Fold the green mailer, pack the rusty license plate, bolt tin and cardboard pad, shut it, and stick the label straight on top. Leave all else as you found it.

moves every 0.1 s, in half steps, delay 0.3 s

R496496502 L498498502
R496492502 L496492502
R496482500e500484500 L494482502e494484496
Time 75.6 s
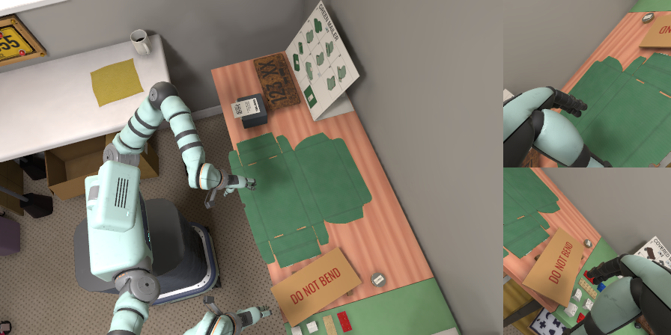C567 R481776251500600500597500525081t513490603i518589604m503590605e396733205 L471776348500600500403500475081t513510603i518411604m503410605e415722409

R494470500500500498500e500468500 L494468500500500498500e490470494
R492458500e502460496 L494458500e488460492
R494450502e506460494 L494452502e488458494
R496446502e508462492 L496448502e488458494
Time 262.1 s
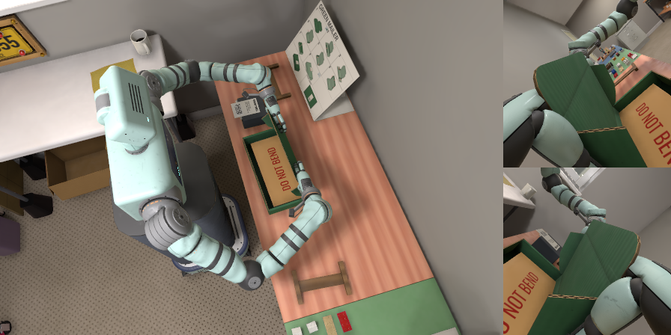C567 R523794365492589545484455588081t511484601i517589604m504590605e479776278 L505794421521589460460545580081t511516601i517414605m503411605e419776475

R473544501492492500500t501509503i503497501 L479542479509506507500t501492503
R476542497490494499500t500509503i503497502 L480540484509506507500t500491503i504502501
R475540493488496499500i503496502 L476538489511504505500
R476536489486498498500t499510503i503496502 L475536493511502505500t499490503i504505502
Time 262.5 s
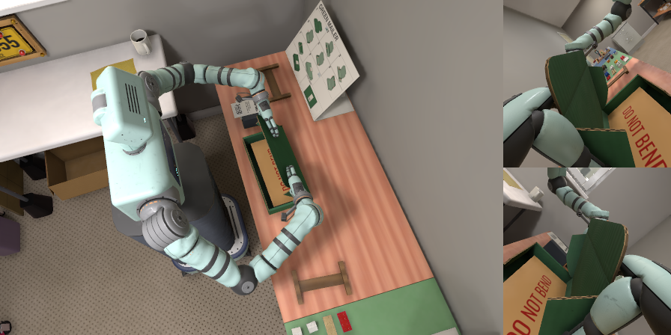C567 R516799363492590543481456588081t514486602i516591603m504590605e475779275 L498799419520590461462544582081t513513602i516408603m503410605e415779475

R484522491t498510503 L483522495509502505500i502506503
Ri502493503 Lt499492502i501508503
Rt499508502i501492503 Lt499493502i500509504
Li500510504
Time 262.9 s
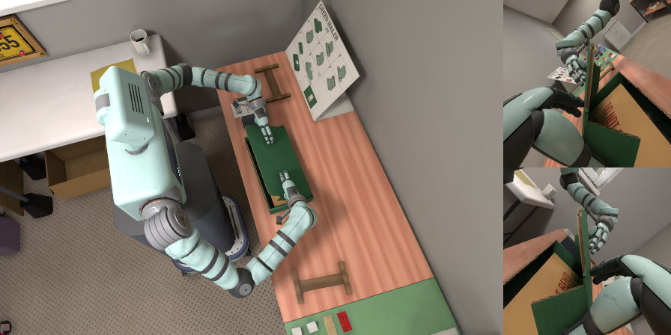C567 R512808361492592537479462590081t514489603i518593603m504590605e472780273 L493808418516592465463539585081t514511603i519405602m503410605e411780475

Rt498507502i501491503
Ri500491503 Li500510504
Ri500490503 Lt498493502i500511504
R499494498494500498500t499503501i500491503m500496500 Li500512504
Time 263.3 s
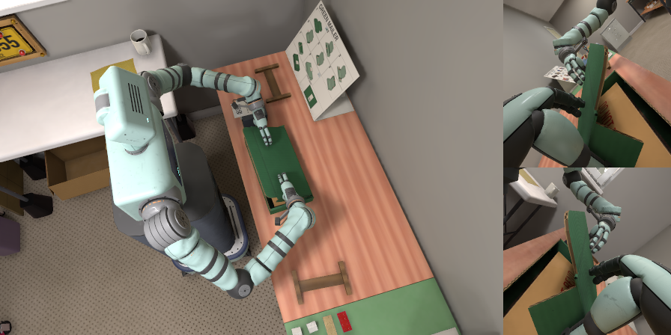C567 R511809360492593536479463590081t514491604i519592603m504590605e471781273 L492809417515593466463537585081t514510603i519407603m503410605e411780475

R498466485487504496500t499501500i499490502m500495500
R495436474476514495500i500492502m500495500 Lt498493502i500512504
R482420476473534499500t500501500i500499500m499500500 L499500498i500512504
R467420491477552500500t501516503i500491501m500494500
